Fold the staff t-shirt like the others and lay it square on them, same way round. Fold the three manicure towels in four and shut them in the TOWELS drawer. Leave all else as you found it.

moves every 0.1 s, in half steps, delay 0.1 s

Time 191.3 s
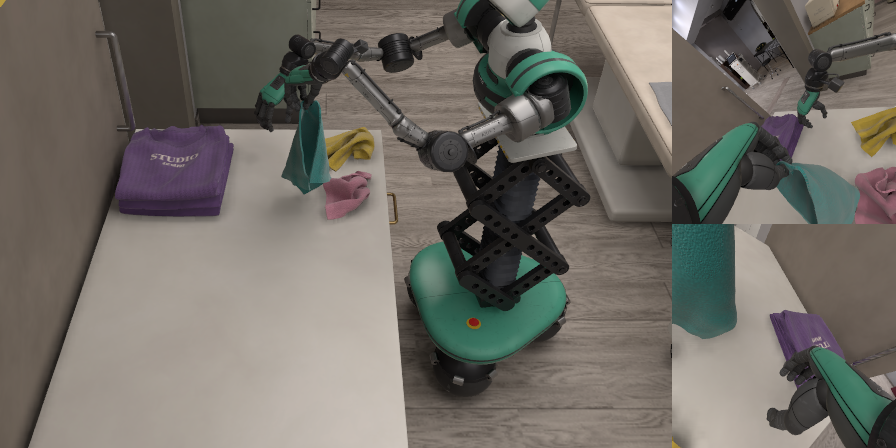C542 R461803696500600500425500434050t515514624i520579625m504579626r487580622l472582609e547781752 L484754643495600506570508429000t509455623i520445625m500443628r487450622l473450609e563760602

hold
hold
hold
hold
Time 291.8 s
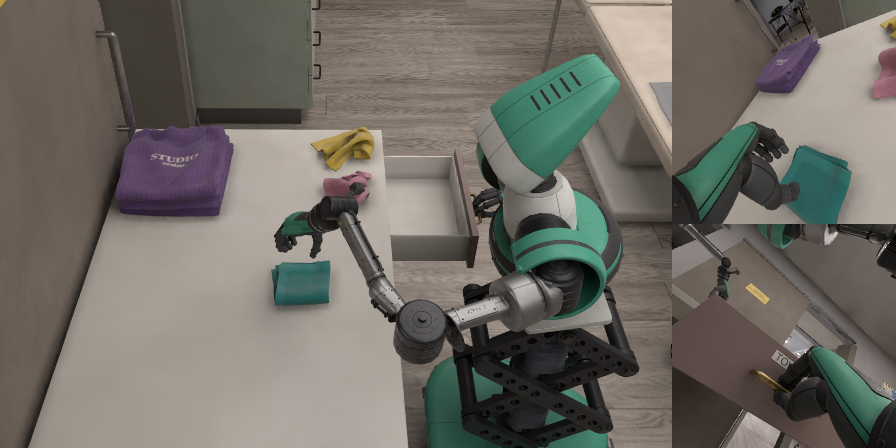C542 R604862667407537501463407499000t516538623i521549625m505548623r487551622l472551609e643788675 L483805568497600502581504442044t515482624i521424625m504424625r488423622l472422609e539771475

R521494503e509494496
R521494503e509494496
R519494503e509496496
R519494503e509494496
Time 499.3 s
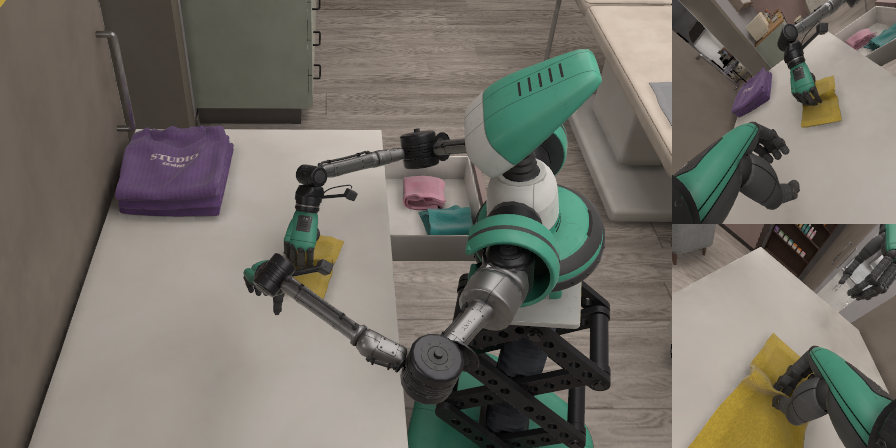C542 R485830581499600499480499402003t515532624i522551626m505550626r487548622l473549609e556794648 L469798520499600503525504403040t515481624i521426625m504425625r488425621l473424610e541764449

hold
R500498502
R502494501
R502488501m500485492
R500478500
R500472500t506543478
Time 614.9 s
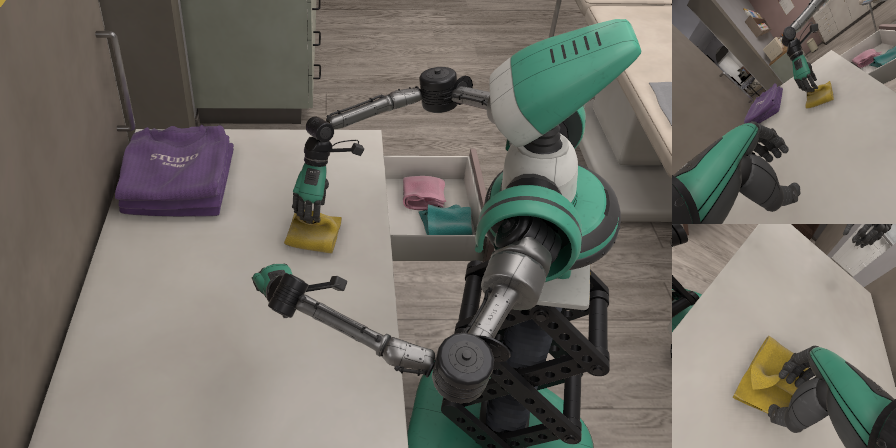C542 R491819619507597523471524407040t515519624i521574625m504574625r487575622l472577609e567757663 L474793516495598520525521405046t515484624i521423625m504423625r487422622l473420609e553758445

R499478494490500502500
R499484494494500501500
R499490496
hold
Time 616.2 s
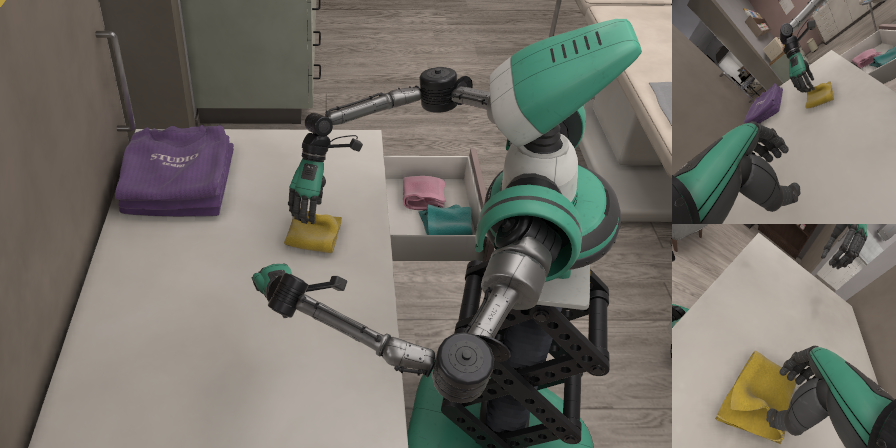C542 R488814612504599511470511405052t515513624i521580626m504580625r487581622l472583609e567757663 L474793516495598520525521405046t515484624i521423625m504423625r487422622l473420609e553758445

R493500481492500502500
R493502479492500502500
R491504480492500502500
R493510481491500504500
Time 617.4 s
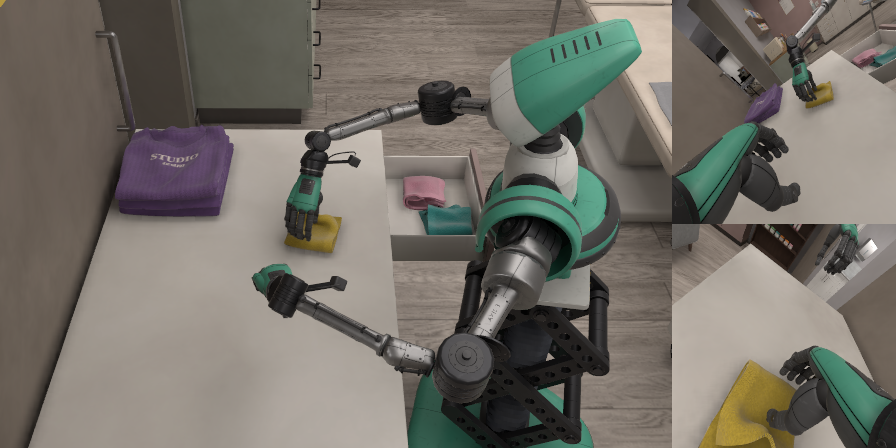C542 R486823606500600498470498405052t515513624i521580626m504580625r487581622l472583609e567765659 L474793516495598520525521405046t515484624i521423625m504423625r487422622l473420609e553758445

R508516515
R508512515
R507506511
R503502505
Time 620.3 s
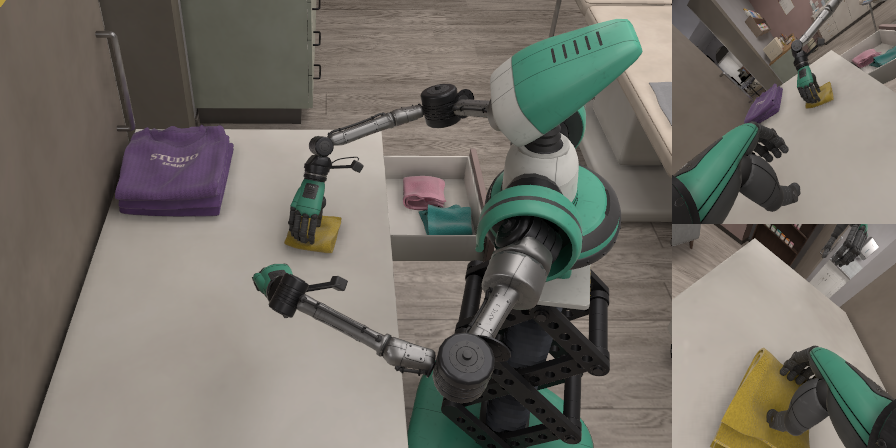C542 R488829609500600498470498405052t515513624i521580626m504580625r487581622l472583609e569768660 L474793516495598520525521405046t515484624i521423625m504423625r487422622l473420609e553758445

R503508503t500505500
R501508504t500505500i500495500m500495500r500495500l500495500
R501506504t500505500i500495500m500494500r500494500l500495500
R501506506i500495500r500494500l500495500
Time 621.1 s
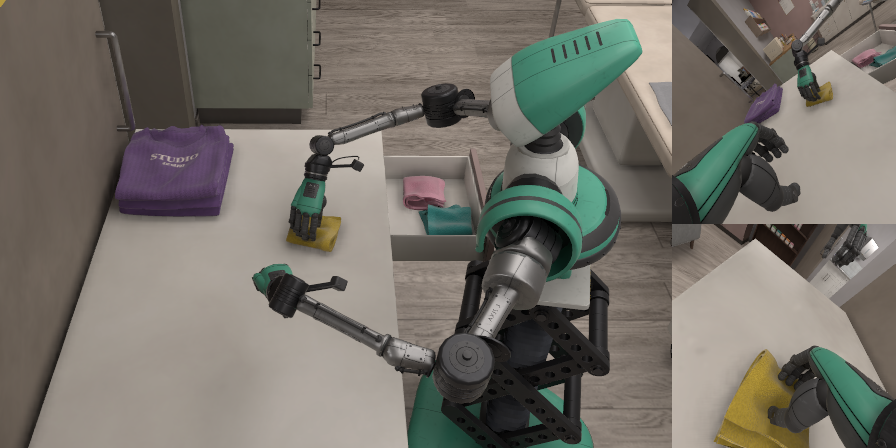C542 R488829610499600498470498405037t515517625i521570626m504570626r487568622l472571609e569768661 L474793515495598520525521405046t515484624i521423625m504423625r487422622l473420609e553758445

R501508506t500507500i500493500m500494500r500494500l500495500
R502508508t500507499i500493499m500494499r500494499l500495500
Rt500508499i500492499m500494499r500493499l500495500
R503508505t500508499i500493499m500494499r500494500l500495500
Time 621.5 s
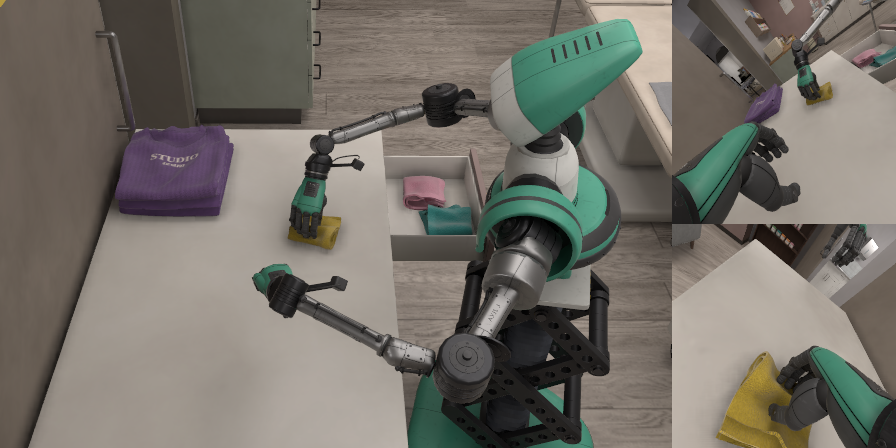C542 R488829611499600498470498405028t515521625i521564626m504563625r487561622l472564609e570768661 L474793515495598520525521405046t515484624i521423625m504423625r487422622l473420609e553758445

R504508507t500503500m500495500r500495500l501495500
R502508508m500495500r501494500l501495500
R502508508i500499500m500495500r501494500l500495500
R502508508m500494500r500494500l500495500
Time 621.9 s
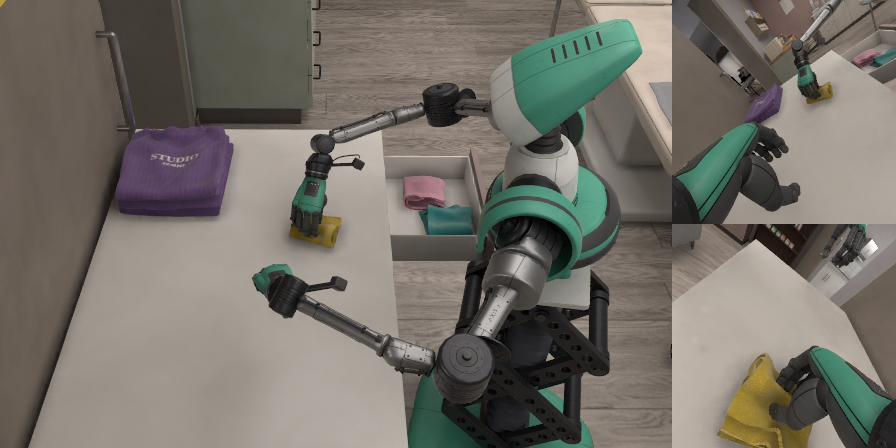C542 R489829611499600498470498405024t515521625i521561626m504559626r487555622l473558609e570768662 L474793515495598520525521405046t515484624i521423625m504423625r487422622l473420609e553758445

R502508510m500494499r500493499l500495500
R502508510t500507499i500497499m500498499r500498499l500497500
R502508510t501522495i499489497m501494497l500499500
Rt503537487i499481493m501490495
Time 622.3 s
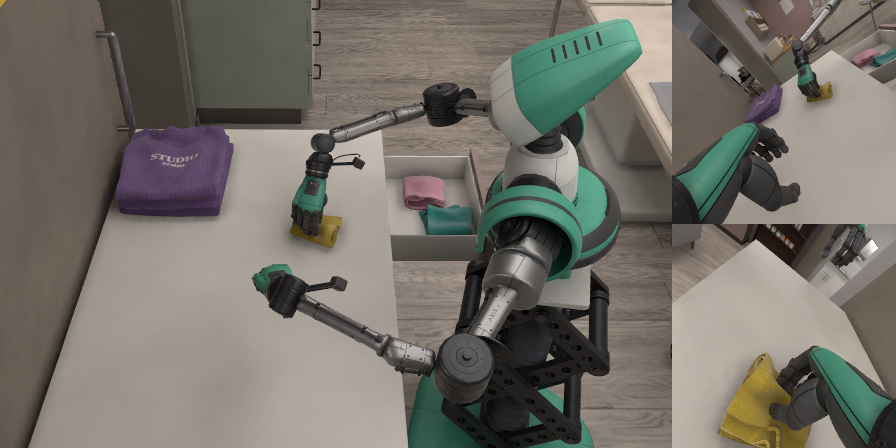C542 R489829612499600498470498405022t515522625i521561626m503557626r487551622l472553609e570768662 L474793515495598520525521405046t515484624i521423625m504423625r487422622l473420609e553758445

R501508506t505546480i499476490m501487494
Rm501487494r500499500l500499500
Ri500477490m501486494r500498499
Rt507541480m501485493r500496499l500498500
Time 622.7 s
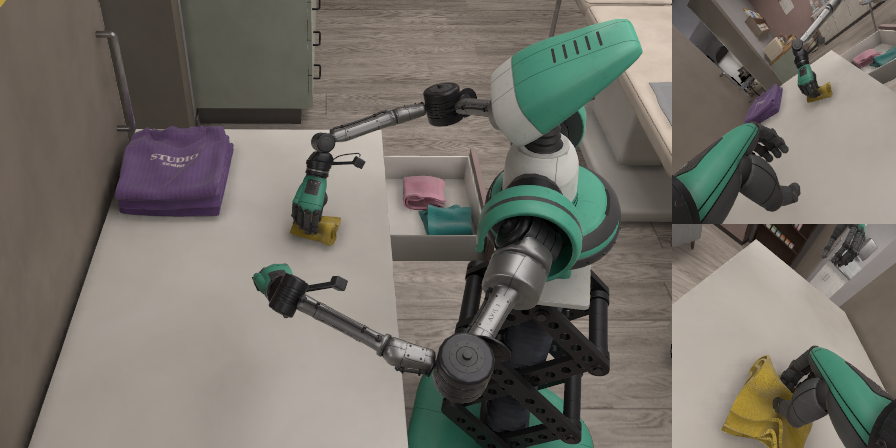C542 R489829613499600498470498405012t513530624i518557625m504557626r487553622l472552609e571768662 L474793516495598520525521405046t515484624i521423625m504423625r487422622l473420609e553758445

Ri502476490m501484493l500498500
Rt507542480m501484493r501495499l500497500
Rt507542479i501475489
Rt507543479m500483493
Ri500475488m501483492
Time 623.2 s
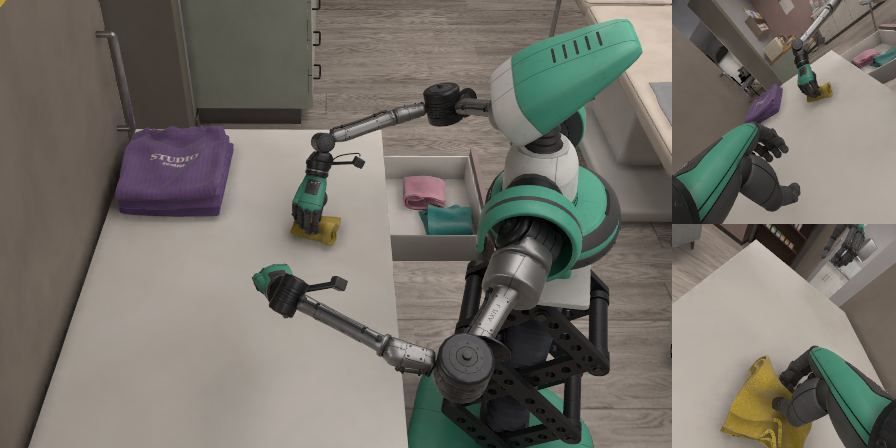C542 R489828613499600498470497405011t514530624i520556626m504555627r487550622l472549609e571768662 L474793515495598520525521405046t515484624i521423625m504423625r487422622l473420609e553758445

Rt506544478i498475488m502483492
R500500500500500500500t506545478i498474488m504484492
R500498502
R503500505m501483492
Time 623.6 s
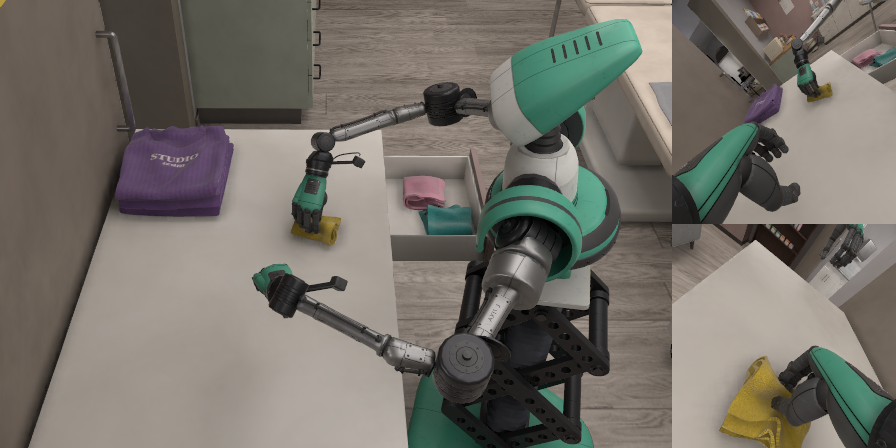C542 R489828613499600497470497405010t515530624i521555626m505554627r488549622l472549609e571767662 L474793516495598520525521405046t515484624i521423625m504423625r487422622l473420609e553758445

R505492505501500498500t505545477m499482491
R507480504i497474487
R507472504t506546477i498473487
R510470506500498500500
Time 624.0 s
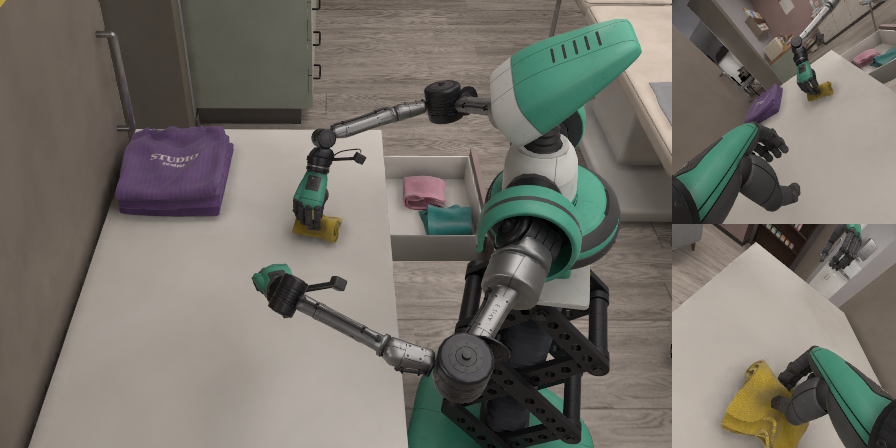C542 R490825613500600498470498405009t516530625i522554626m506554628r488549622l472549609e571767663 L474793516495598520525521405046t515484624i521423625m504423625r487422622l473420609e553758445

R516472504500496500500
R519474503502496500500m499481491
R517478504
R513482503500498500500m500481490
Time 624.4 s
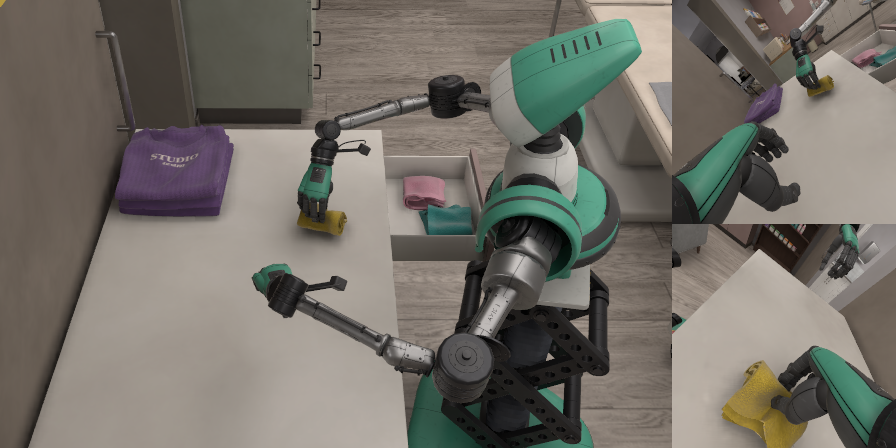C542 R493819614500600499472499404009t515530625i521554626m505554628r488548622l472549609e574764666 L474793516495598520525521405046t515484624i521423625m504423625r487422622l473420609e553758445

R509490502t506547476i498473487
hold
hold
Ri498473487
Rt506548476
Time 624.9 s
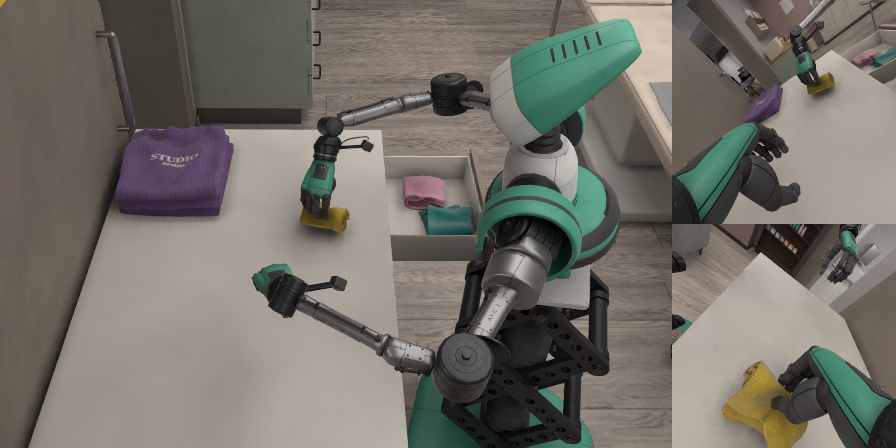C542 R495818615500600498473498404009t515530625i521554627m503553628r488548622l472549609e575764668 L474793516495598520525521405046t515484624i521423625m504423625r487422622l473420609e553758445

Rr500499500
Ri497472486
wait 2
R502498501
R514494505500498500500
R527490508
R543488514500496500500
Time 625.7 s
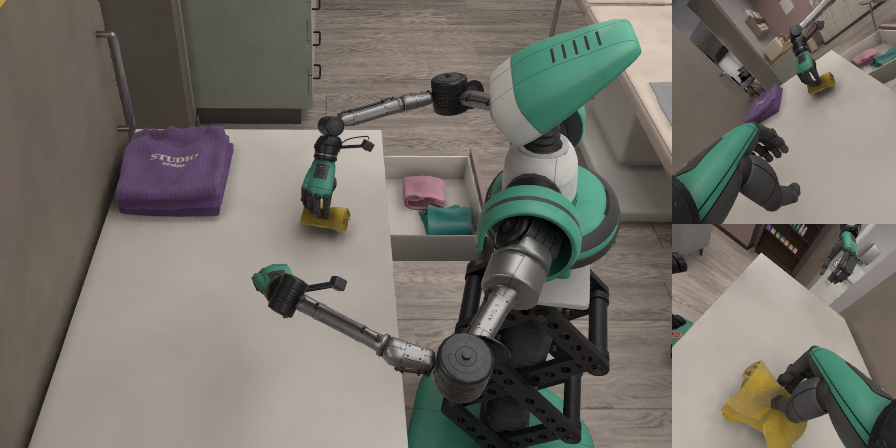C542 R496817615500600498474498404009t515530626i522553627m503553628r488548622l472549609e576763669 L474793516495598520525521405046t515484624i521423625m504423625r487422622l473420609e553758445

R556484517500494500500e541486533
R561482520500494498500e548482535
R561484521500494498500
R559486522500494500500
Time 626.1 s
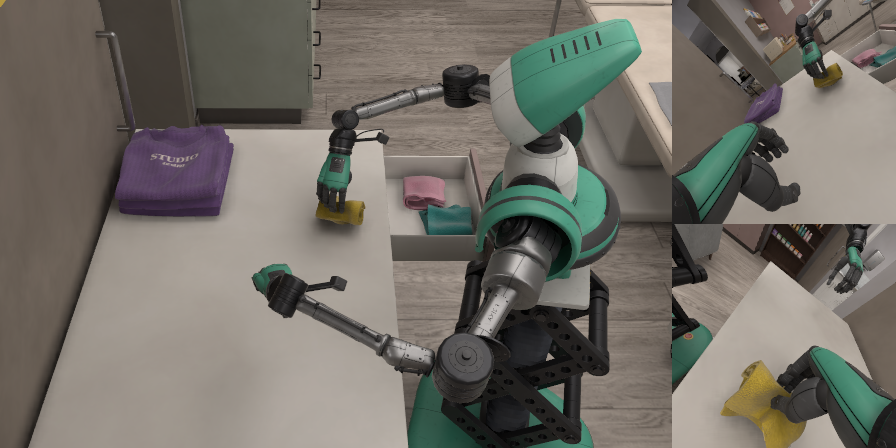C542 R507814618500600498477498403008t516530626i522553627m503553628r488548622l472549609e584761675 L474793516495598520525521405046t515484624i521423625m504423625r487422622l473420609e553758445

R559488522500494500500
R559490522500494498500
R560492524500494498500
R558494526500494498500
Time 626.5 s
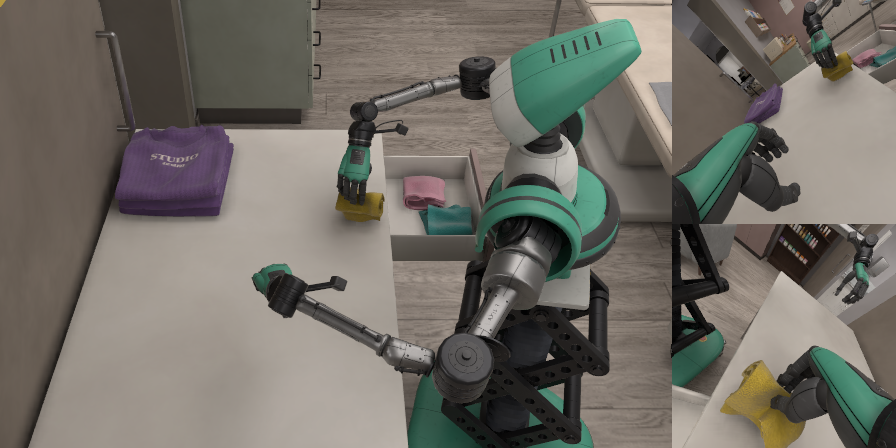C542 R519812623500600498481498402008t516530626i522554627m503553628r488548622l472549609e596759681 L474793516495598520525521405046t515484624i521423625m504423625r487422622l473420609e553758445

R556496527500494498500t505548475
R556498527500494500500
R559500528502494500500
R559502530
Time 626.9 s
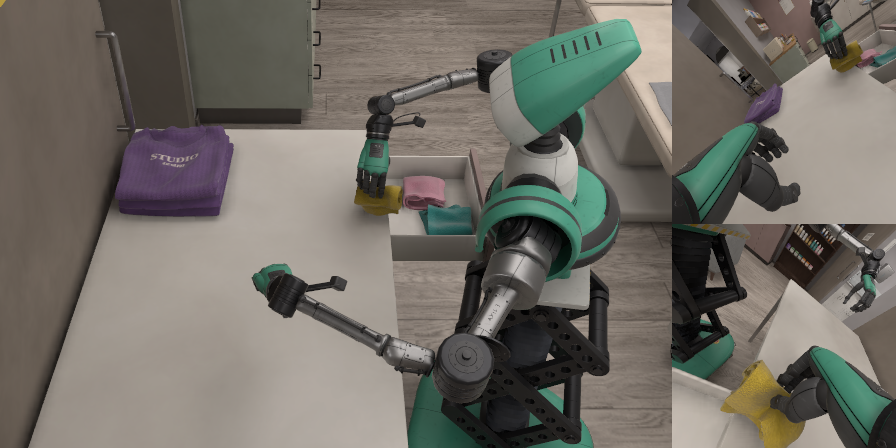C542 R532811628500600498485498401008t516530626i522554627m503553628r488548622l472549609e608756685 L474793516495598520525521405046t515484624i521423625m504423625r487422622l473420609e553758445

R560502532500496498500
R560504532500494498500
R560506534500494500500
R560508534500496500500
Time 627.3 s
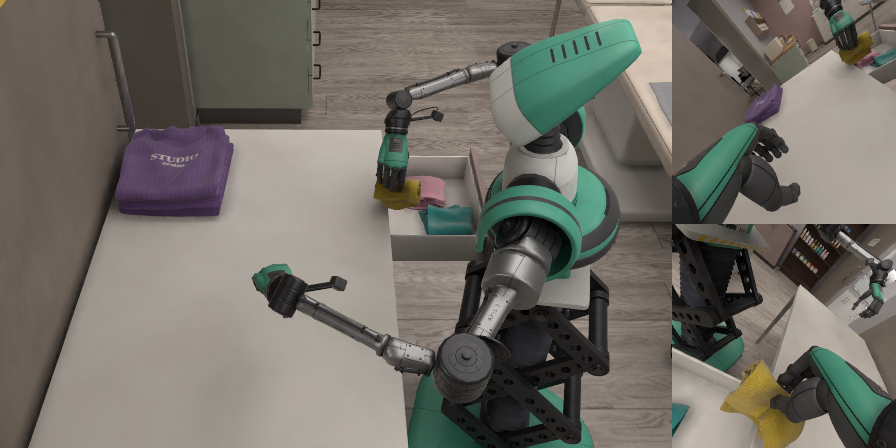C542 R545811635500600499489499401008t517530626i522554627m503553628r488548622l472549609e620751686 L474793516495598520525521405046t515484624i521423625m504423625r487422622l473420609e553758445

R560508534500496498500
R558510535500496498500
R557510537501494498500
R555512537502494500500
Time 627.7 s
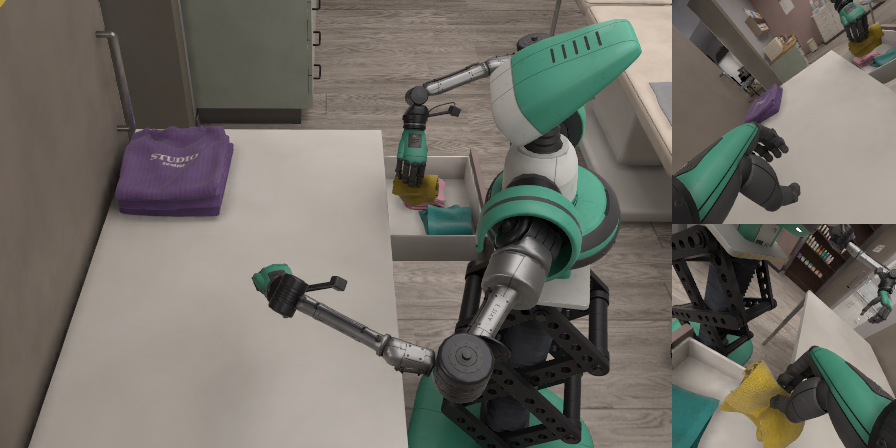C542 R557813642500600498492498400008t517530626i522554627m503553628r488548622l472549609e633744685 L474793516495598520525521405046t515484624i521423625m504423625r487422622l473420609e553758445

R553512536500496500500
R548514535500496498500
R546514534500494498500
R541518533e529490491
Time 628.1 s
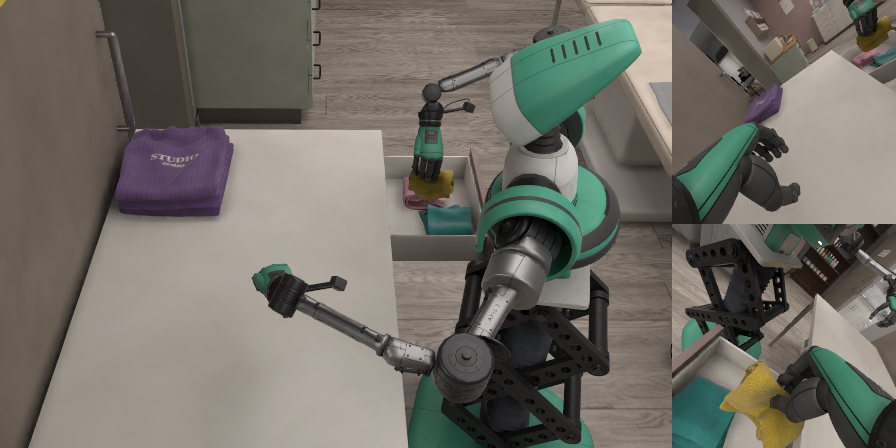C542 R569816649500600498495498400008t517530626i522554627m503553628r488548622l472549609e642738683 L474793516495598520525521405046t515484624i521423625m504423625r487422622l473420609e553758445

R537522532
R533532533502498500500
R533544531501496498500
R528550530
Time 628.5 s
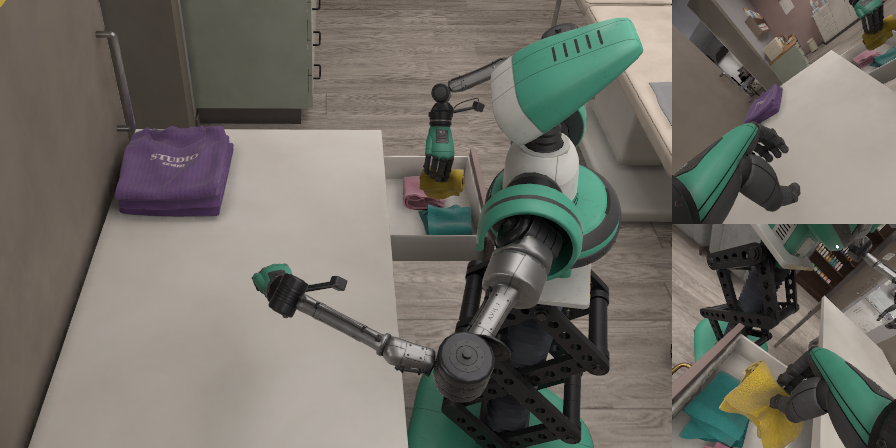C542 R577821656500600498497498400008t517530626i522554627m503553628r488548622l472549609e646736681 L474793516495598520525521405046t515484624i521423625m504423625r487422622l473420609e553757445

R526554528500498500500
R521546524
R515534517
R506518509
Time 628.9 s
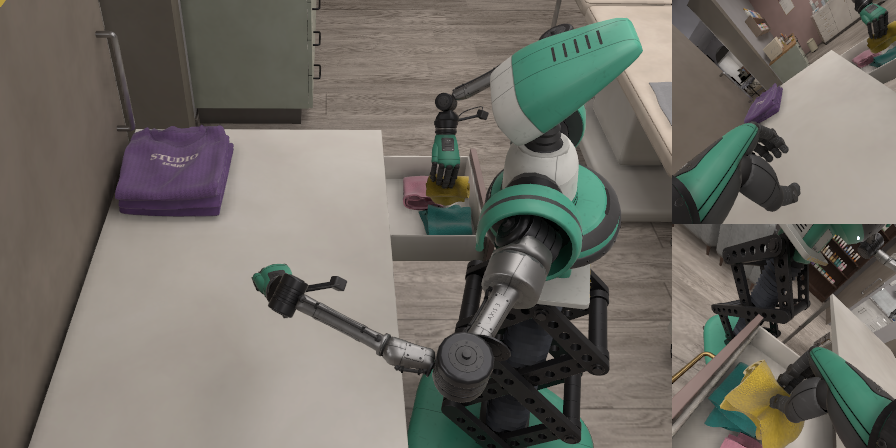C542 R582832662500600498499498400008t518530626i522554627m503553628r488548622l472549609e645737682 L474793516495598520525521405046t515484624i521423625m504423625r487422622l473420609e553757445

hold
hold
hold
hold
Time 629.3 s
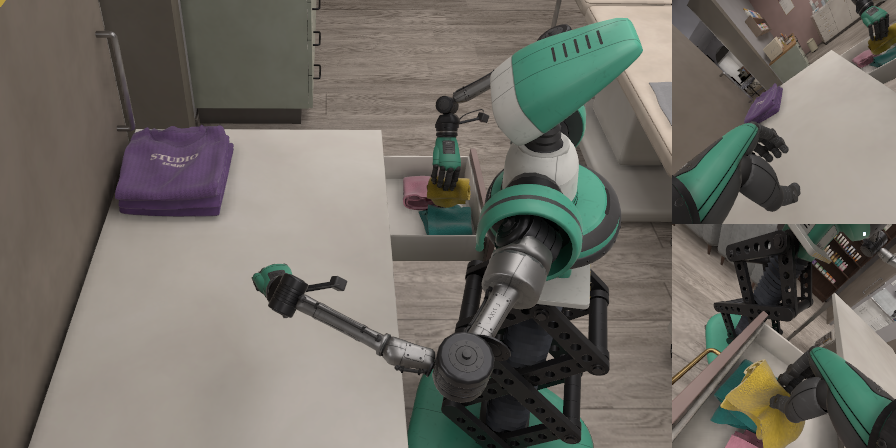C542 R583834664500600498499498400008t518530626i522554627m503553628r488548622l472549609e644738682 L474793516495598520525521405046t515484624i521423625m504423625r487422622l473420609e553757445

hold
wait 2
R501502496504498499500
R502506491508498500500
R503510487513500501500
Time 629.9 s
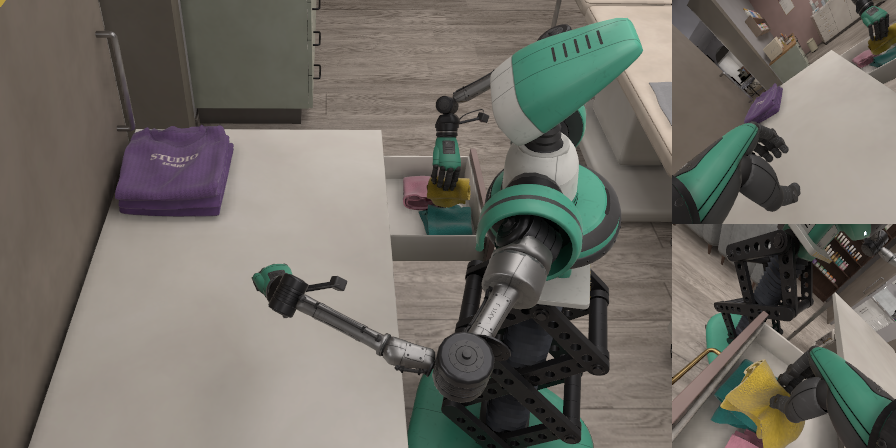C542 R583834663501600499499499400008t518530626i522554627m503553628r488547622l472549609e644738682 L474793516495598520525521405046t515484624i521423625m504423625r487422622l473420609e553757445

R502512485515500500500
R502514485516500500500
R502514485516500500500
R500516485517500502500
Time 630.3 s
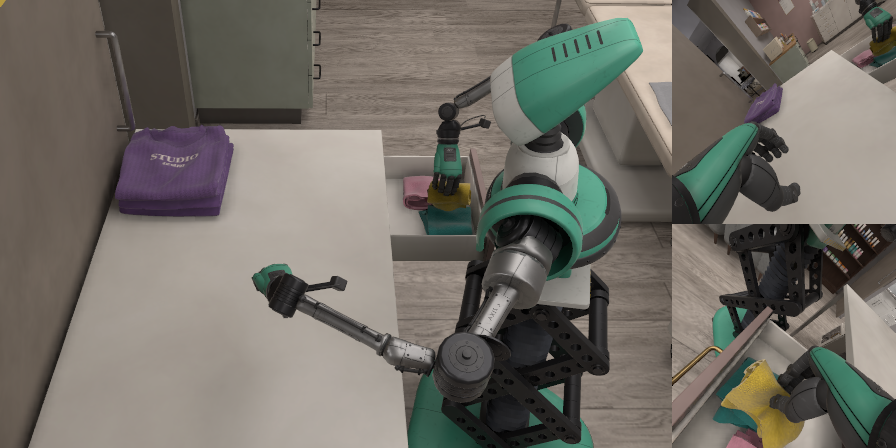C542 R583837661501600510499510400008t518530626i522553627m503552628r488547622l472549609e645738682 L474793516495598520525521405046t515484624i521423625m504423625r487422622l473420609e553757445

R501518487517500502500
R501518487515500500500
R499518488513500501500
R499522490508500500500
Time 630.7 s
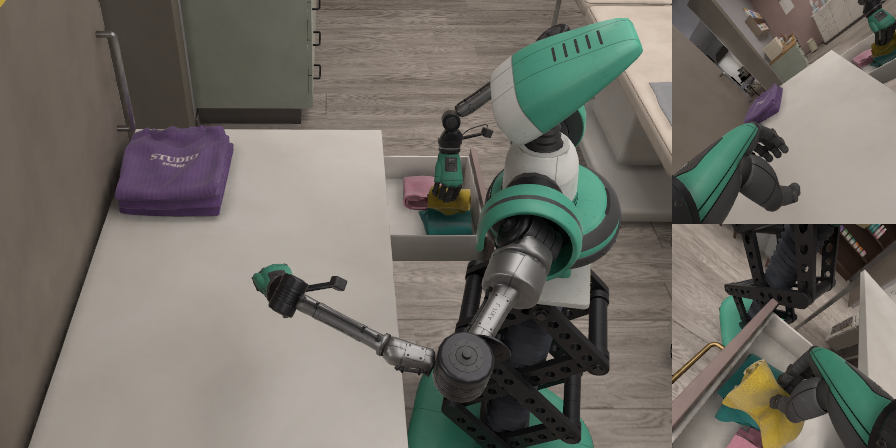C542 R584841659500598521499521402008t518530626i522553626m503552627r488547622l472549609e644738682 L474793516495598520525521405046t515484624i521423625m504423625r487422622l473420609e553757445

R500526492
R500526494502500500500
R502524493
R501520496496500501500
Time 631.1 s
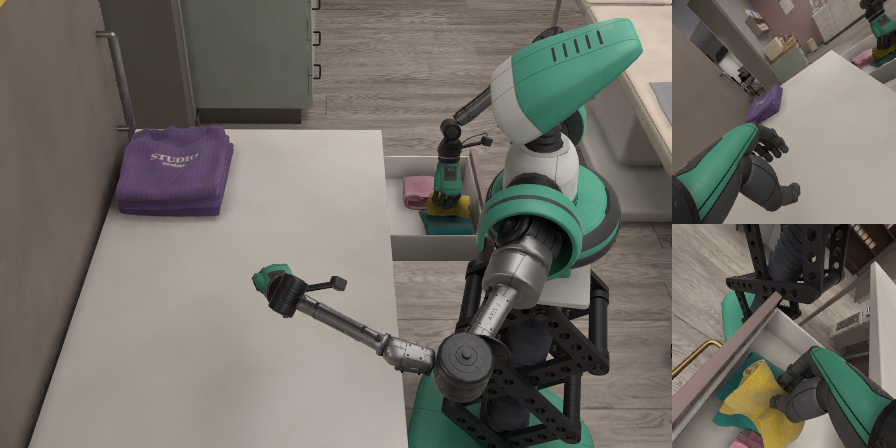C542 R584846657501597525499525403008t518530626i522553626m503552627r488547622l472549609e641741683 L474793516495598520525521405046t515484624i521423625m504423625r487422622l473420609e553757445

R500516498490500501500
R500512500487498499500
R502512501485500500500
R502512501484500500500
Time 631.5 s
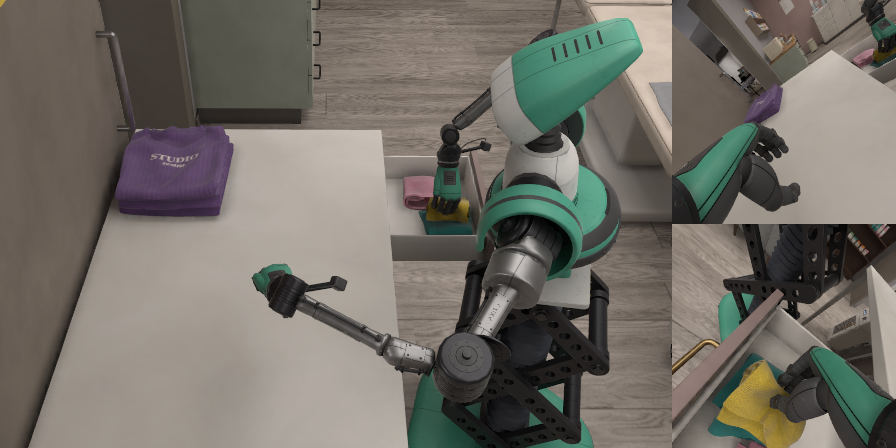C542 R584850656501598519500519402008t518530626i522553627m503552627r488547622l472549609e639743684 L474793516495598520525521405046t515484624i521423625m504423625r487422622l473420609e553757445

R500510500484500500500
R500506500486500502500
R500502502490500501500
hold
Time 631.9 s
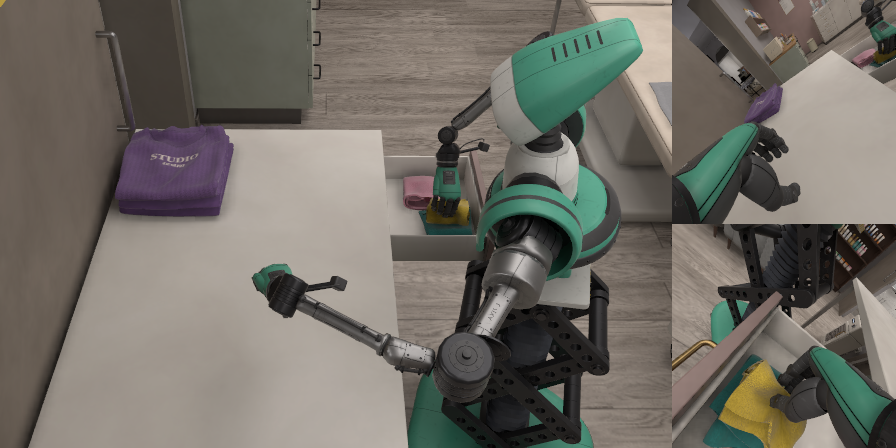C542 R584852656500600508499508400007t518531625i522554627m503553628r488547622l472549609e637744684 L474793516495598520525521405046t515484624i521423625m504423625r487422622l473420609e553757445

hold
hold
hold
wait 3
R501498496
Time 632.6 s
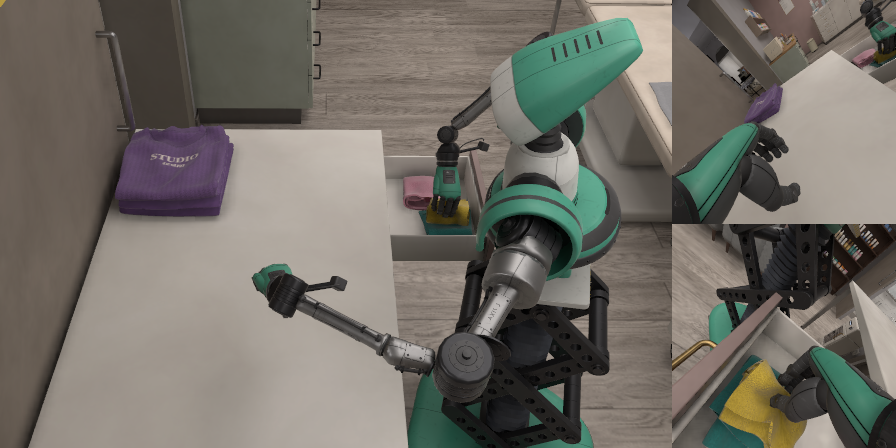C542 R584852656500600506500506400007t518531625i522554627m503553628r488547622l472549609e637745684 L474793516495598520525521405046t515484624i521423625m504423625r487422622l473420609e553757445

R500496494
R501496489
R500494485500500500500
R500496485
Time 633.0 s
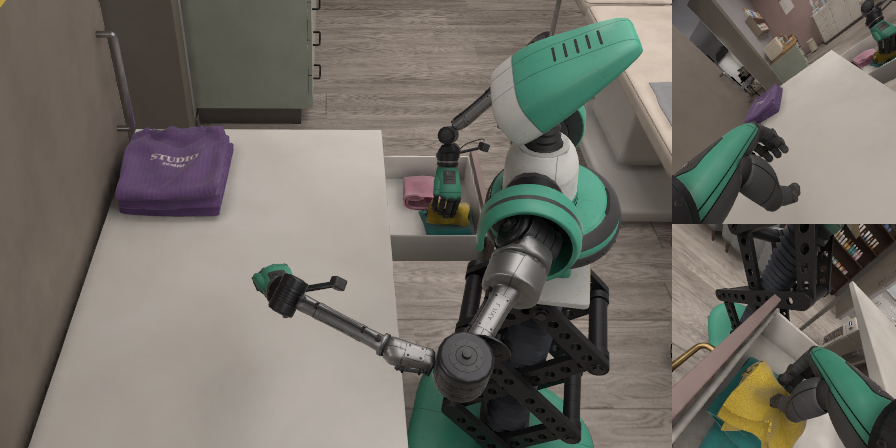C542 R584852654500600506500506400007t518531625i522554627m503553628r488547622l472549609e637744684 L474793516495598520525521405046t515484624i521423625m504423625r487422622l473420609e553757445

R500498485
R502498483
R502500483
R501500487498500500500
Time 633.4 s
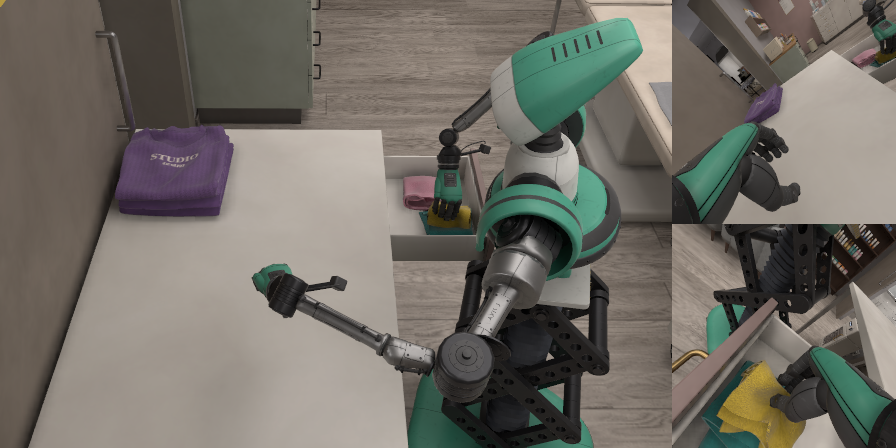C542 R584851651500600506500506400007t518531625i522554627m503553628r488547622l472549609e638744684 L474793516495598520525521405046t515484624i521423625m504423625r487422622l473420609e553757445

R500500492
R501500496
hold
hold
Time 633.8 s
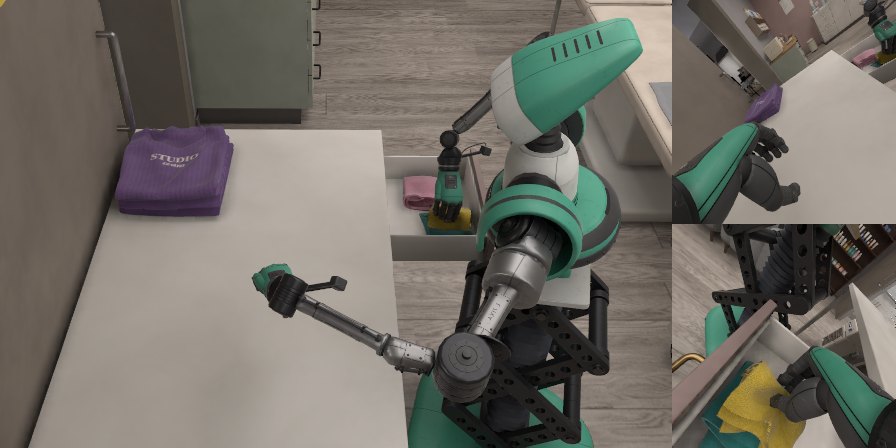C542 R584851649500600506500506400007t518531625i522554627m503553628r488547622l472549609e637744684 L474793516495598520525521405046t515484624i521423625m504423625r487422622l473420609e553757445

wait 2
R500502500498500500500
R500504500
R500506498498502499500
R500504498
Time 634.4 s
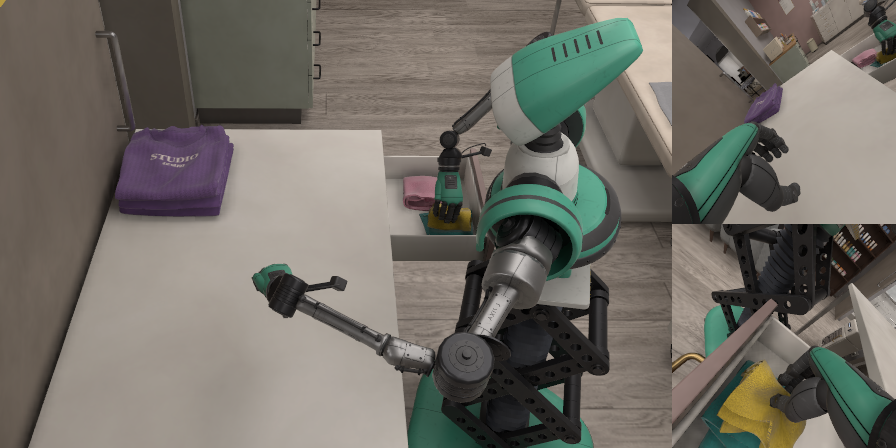C542 R584852649500600505499505400007t518531625i522554627m503553628r488547622l472549609e637745684 L474793516495598520525521405046t515484624i521423625m504423625r487422622l473420609e553757445

R500504500496500501500
R500504500
R500504500
hold
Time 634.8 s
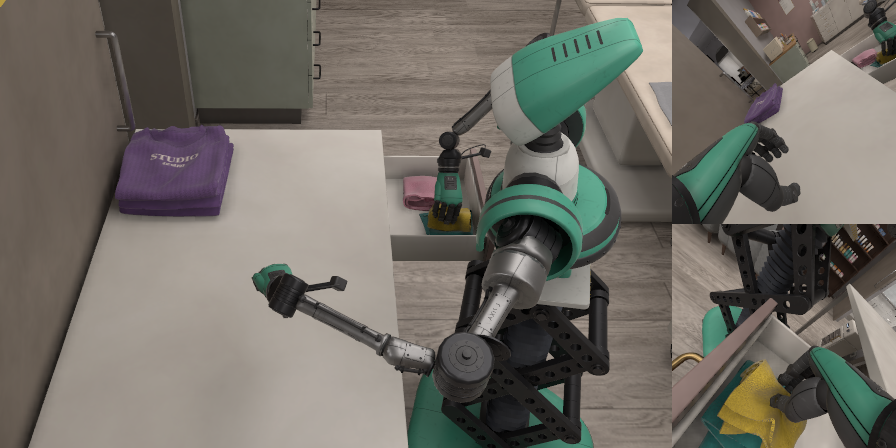C542 R584853649500600503499503400007t518531625i522554627m503553628r488547622l472549609e637745684 L474793516495598520525521405046t515484624i521423625m504423625r487422622l473420609e553757445

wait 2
Rt503542479i497476489m502486492r499503501l499503501
Rt500521492i499499499m501503497r499512501l497513502
Rt498493499i500518500m502521499r498530502l498526501
Rt498480500i500524499m502527500r500528501l501527500
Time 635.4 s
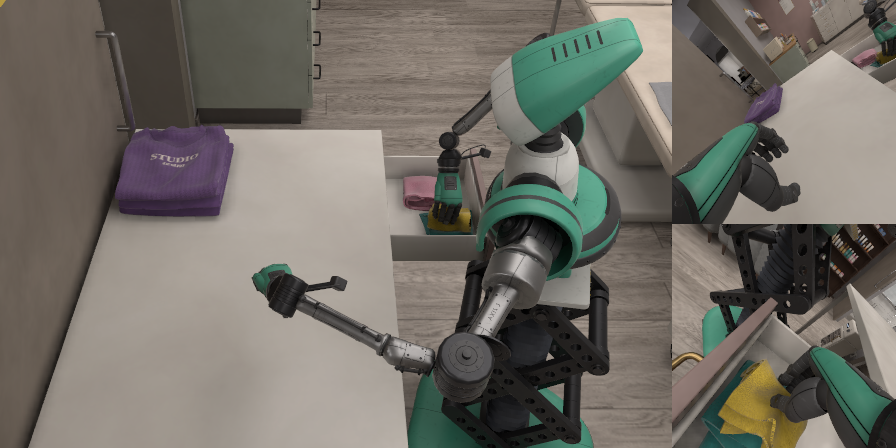C542 R584853649500600503499503400009t517532625i521556627m500554627r487551622l471553610e636745684 L474793516495598520525521405046t515484624i521423625m504423625r487422622l473420609e553757445

Rt497476500i499522497m503518498r501520499l502518499
Rt498480498i499514497m502512498r502509498l501510498
Rt499487498i500504499m501504499l501506498
Rt500493498i500499500r500502499
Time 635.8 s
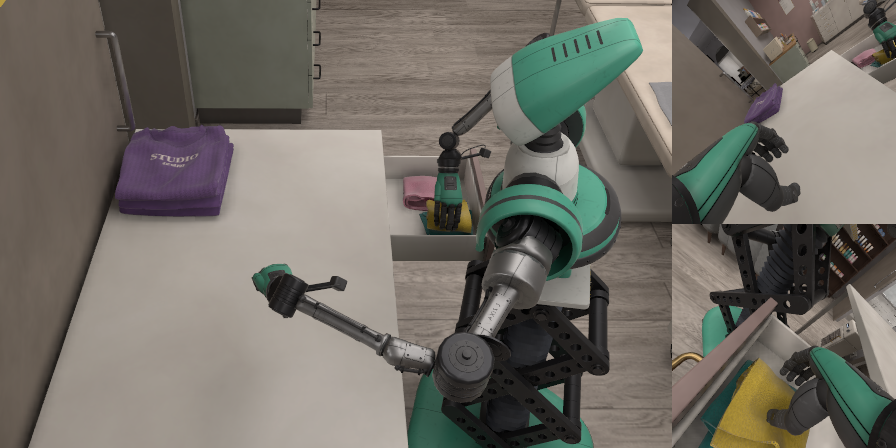C542 R584853649500600503499503400055t515511624i521582625m504580625r487580622l471580610e636746684 L474793516495598520525521405046t515484624i521423625m504423625r487422622l473420609e553757445

R500500498t501502501l501502500
R499500496t501506501
R500500494t501507501
R500500494
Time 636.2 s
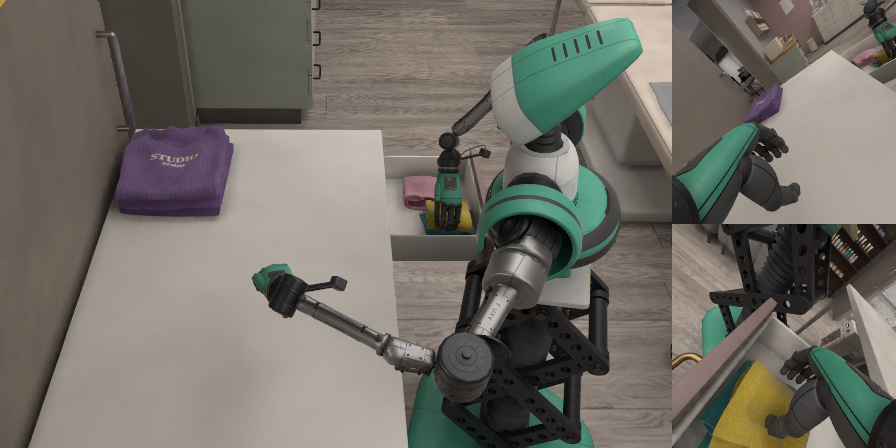C542 R584853649500600503499503400059t515508624i521581625m504582626r487582621l472584609e636746684 L474793516495598520525521405046t515484624i521423625m504423625r487422622l473420609e553757445

R500500494t500503500
R500500494
R500500494
R500500494
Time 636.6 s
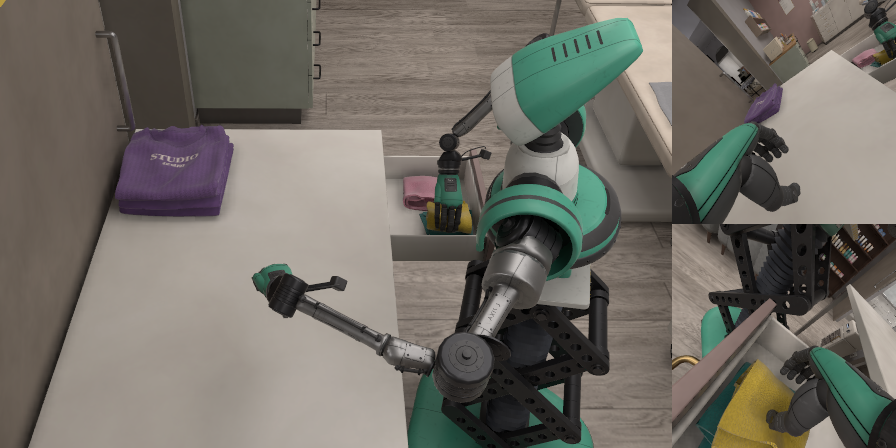C542 R584853647500600503499503400054t515512624i521581625m504582626r487582621l472584609e636746685 L474793516495598520525521405046t515484624i521423625m504423625r487422622l473420609e553757445

R500500494
R500500494
R500500494
R500502494t500501501
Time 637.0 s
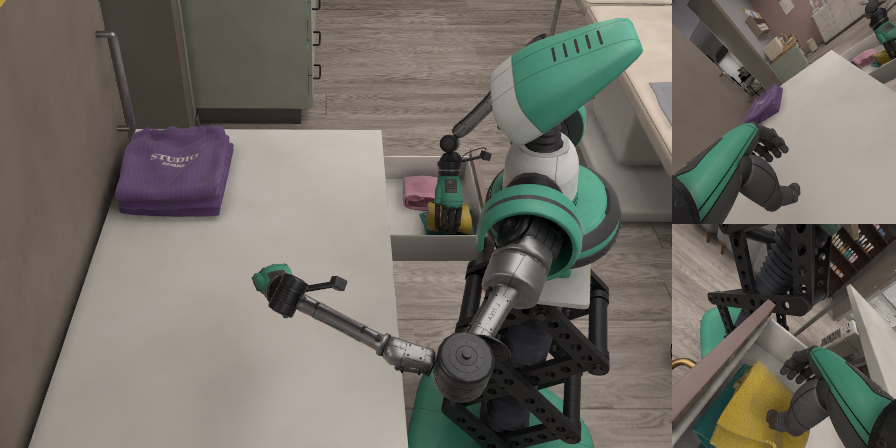C542 R584853646500600503499503400054t515512624i521581625m504582626r487582621l472584609e636746685 L474793516495598520525521405046t515484624i521423625m504423625r487422622l473420609e553757445

R500502494
R500500494
R500500494
R500500494
